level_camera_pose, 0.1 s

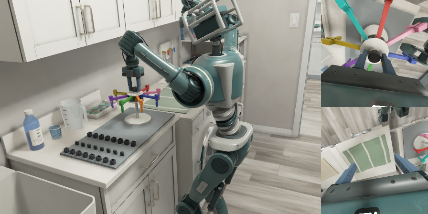R 150 262 1777, 0 100 0, -53 0 -85, 110. L -169 479 1471, 1 100 0, 90 -1 -44, 41. Base. Camera 680, -2 37 93, 100 6 0
R537565694500600500447500415110 L458620618501600500590499456041 B500500500

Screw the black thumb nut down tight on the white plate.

L458620618500600500598500478001
